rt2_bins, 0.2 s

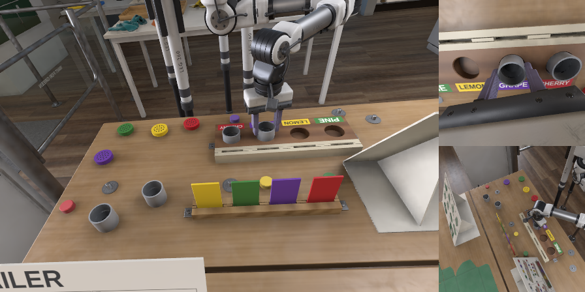R 610 -45 56, 0 0 -100, -22 -98 0, 48. Base. Camera 1045 -323 478, -70 22 -68, 38 92 -9

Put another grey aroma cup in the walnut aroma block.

0 128 128 124 128 128 128 176 128 128 128
